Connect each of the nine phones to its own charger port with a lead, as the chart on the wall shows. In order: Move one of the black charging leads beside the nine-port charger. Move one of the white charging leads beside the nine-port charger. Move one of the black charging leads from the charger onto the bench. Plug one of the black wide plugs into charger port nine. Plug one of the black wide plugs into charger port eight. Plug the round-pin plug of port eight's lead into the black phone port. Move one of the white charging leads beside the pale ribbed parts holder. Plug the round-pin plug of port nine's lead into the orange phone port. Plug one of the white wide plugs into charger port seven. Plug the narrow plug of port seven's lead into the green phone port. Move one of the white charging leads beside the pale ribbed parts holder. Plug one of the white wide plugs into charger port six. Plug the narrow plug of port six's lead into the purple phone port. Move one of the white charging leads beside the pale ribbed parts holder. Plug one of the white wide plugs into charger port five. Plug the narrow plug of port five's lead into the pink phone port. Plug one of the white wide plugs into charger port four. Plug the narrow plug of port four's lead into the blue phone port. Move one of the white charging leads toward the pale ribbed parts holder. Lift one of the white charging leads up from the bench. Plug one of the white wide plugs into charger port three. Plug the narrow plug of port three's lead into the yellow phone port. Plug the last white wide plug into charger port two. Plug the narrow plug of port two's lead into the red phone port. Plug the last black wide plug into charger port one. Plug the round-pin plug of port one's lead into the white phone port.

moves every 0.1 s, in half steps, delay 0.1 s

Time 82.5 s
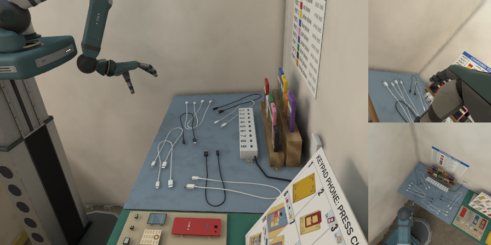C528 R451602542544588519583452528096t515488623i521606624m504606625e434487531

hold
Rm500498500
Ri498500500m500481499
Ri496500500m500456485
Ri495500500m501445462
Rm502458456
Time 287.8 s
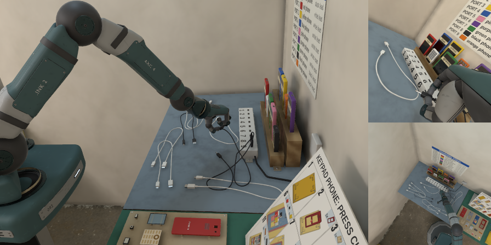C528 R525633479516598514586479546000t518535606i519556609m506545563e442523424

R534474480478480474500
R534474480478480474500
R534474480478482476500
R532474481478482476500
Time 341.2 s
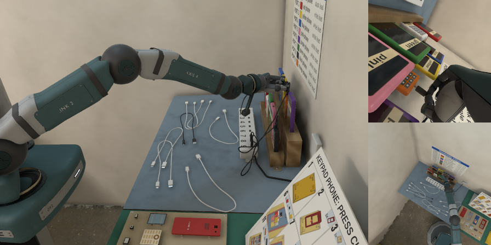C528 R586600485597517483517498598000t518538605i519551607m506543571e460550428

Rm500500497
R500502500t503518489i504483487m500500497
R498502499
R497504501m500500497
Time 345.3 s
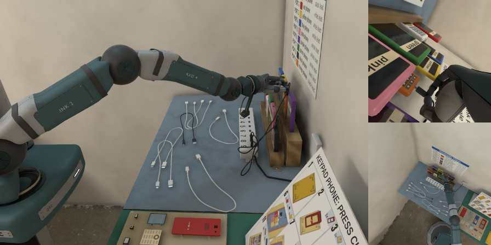C528 R585600485597516483517497598000t518536606i519552608m506543572e460551428

Rt502518489m500500497
Rm500500497
Rt502518488i504481486m500500497
Rm500500497
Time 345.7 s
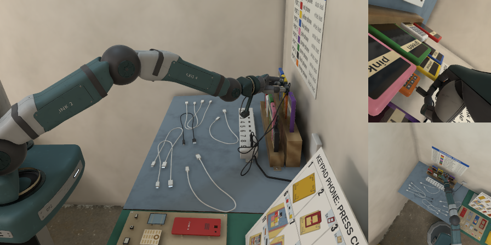C528 R585601485597516483517497598000t518537606i519553608m507543569e460551428

R502526501
R503526503t503519488m500500497
R500526504
hold
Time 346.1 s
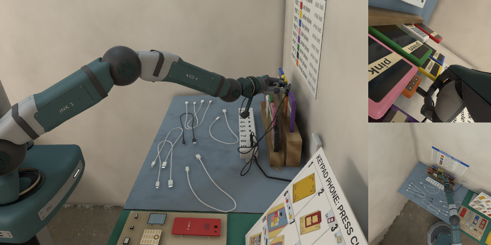C528 R585602485597517484517497598000t517537607i519552609m507544565e460552428

R501520503i505481485m500501498
R503522503
R504522502
R504522500
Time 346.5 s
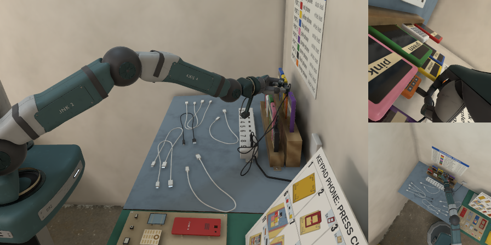C528 R585602485597516484517497598000t517537607i519552609m507544563e460552428

R503524499
hold
R500524500
R500526500
hold
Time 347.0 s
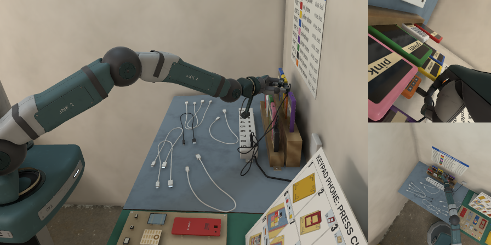C528 R585602485597516484517497598000t517537607i519552609m507545563e460552428

R502526501
hold
hold
R500516500
R499508502t502513492i503487490m500500502
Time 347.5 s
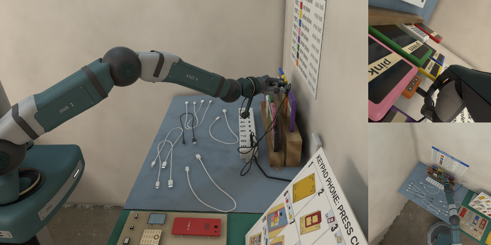C528 R585602485597516484517497598000t517537607i519552609m507545563e460552428

R499506502t501503498i501500496m500500504
R500506500t500495501i499510499m500500507
Rt500493501i498512499m500499505
Rt500491502i498512501m500500503
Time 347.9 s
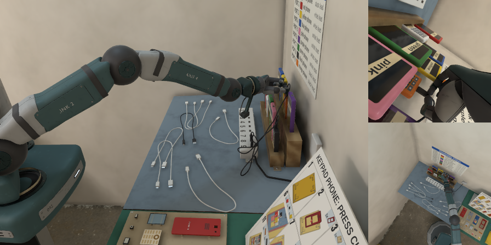C528 R585602485597517484517498598000t518536606i519557607m507544568e460551428

Rt500495500i499506501m500500502
R496498500t500497499i500501500m499500505
R482492501500498500500i500498500
R465488505
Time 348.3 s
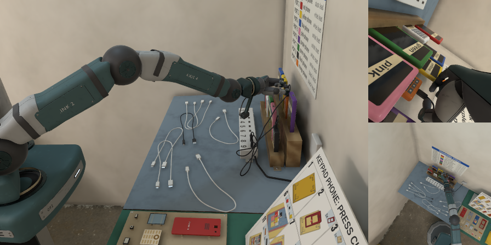C528 R584602485597517484517498599010t517530606i517565608m506544573e460551428

R446484510500496500500t501500500m500500501
R433486511500494500500t500501500
R423488509503494503500
R416492504510496508500t500501500
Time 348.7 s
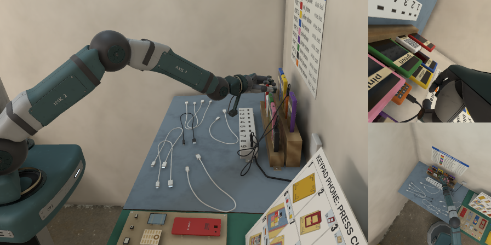C528 R573599488598517487513498599009t518529606i518564608m506543574e455542428

R418506494521500522500
R423524481531504534500
R432536472540510545500
R435542469544514551500
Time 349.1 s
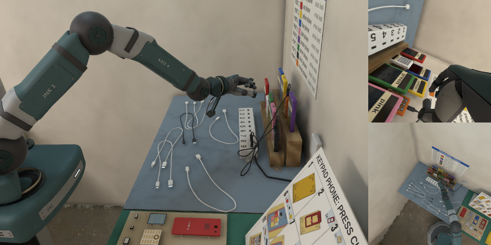C528 R556603486593535491516483597009t518530606i518564608m506543574e447530427

R436544467546518551500
R436546465544520551500
R436546465544522551500
R438546466545524549500
